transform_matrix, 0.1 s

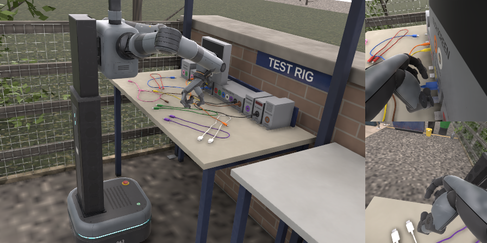R 280 -439 991, 4 -47 -88, -97 18 -14, 18, tips 17 22 108, 26 70 109, 6 44 75, -13 40 67. L 668 64 892, 49 7 -87, 26 -96 6, 11, tips 17 -27 107, 26 -65 108, 6 -44 75, -13 -40 68. Base. Camera -474 -1673 1568, 45 79 -41, 88 -47 7
right matrix: -0.228 -0.973 0.037 0.280 -0.864 0.185 -0.469 -0.439 0.449 -0.139 -0.882 0.991; gripper: 0.018; thumb: 0.017 0.022 0.108; index: 0.026 0.070 0.109; middle: 0.006 0.044 0.075; ring: -0.013 0.040 0.067
left matrix: 0.834 0.258 0.487 0.668 0.256 -0.964 0.073 0.064 0.489 0.064 -0.870 0.892; gripper: 0.011; thumb: 0.017 -0.027 0.107; index: 0.026 -0.065 0.108; middle: 0.006 -0.044 0.075; ring: -0.013 -0.040 0.068
base: 0.000 0.000 0.000

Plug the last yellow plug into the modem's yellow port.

right matrix: -0.228 -0.973 0.037 0.279 -0.864 0.185 -0.469 -0.439 0.450 -0.139 -0.882 0.991
left matrix: 0.778 0.422 0.465 0.646 0.401 -0.904 0.149 0.069 0.483 0.070 -0.873 0.912; gripper: 0.013; thumb: 0.017 -0.026 0.107; index: 0.026 -0.067 0.108; ring: -0.013 -0.040 0.067
